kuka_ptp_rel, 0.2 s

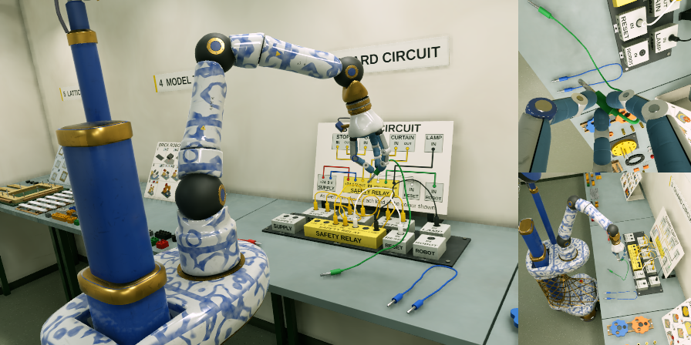R joints -26 22 -68 103 22 56 -2, 457 -242 1043, 15 -18 -97, 66 -71 24, 13, tips 0 -19 146, 11 4 146, -13 3 147. Torso joints 499. Base. Camera -554 -710 1322, 74 63 -24, 63 -77 -12

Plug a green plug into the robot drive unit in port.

PTP_REL {A1 6.57, A2 6.37, A3 6.07, A4 -2.31, A5 5.87, A6 -5.68, A7 -2.74}
GRIP(0.0)
